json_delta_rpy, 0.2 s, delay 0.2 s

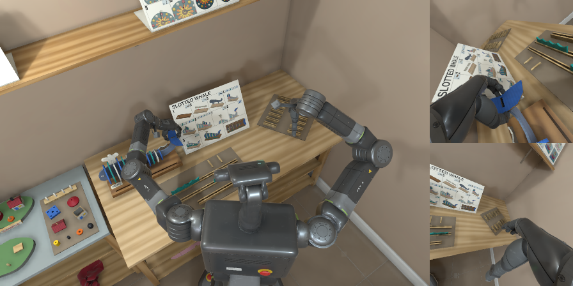R 409 -158 516, 0 0 -100, 100 0 0, 96, tips 15 -12 123, 21 106 124, 4 106 125, -13 107 122, -28 104 102. L 591 395 162, 2 0 -100, -53 85 -1, 39, tips 13 -20 124, 24 -75 126, 6 -75 125, -10 -43 56, -22 -42 51. Base. Camera -366 35 1360, 61 9 -79, 9 -100 -4

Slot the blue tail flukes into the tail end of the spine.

{"right": {"position": {"x": -0.1, "y": 0.6, "z": 0.1}}, "left": {"position": {"x": -0.3, "y": 0.4, "z": -1.2}, "rotation": {"roll": -0.5, "pitch": 0.0, "yaw": -0.2}, "grip": 0.26}}
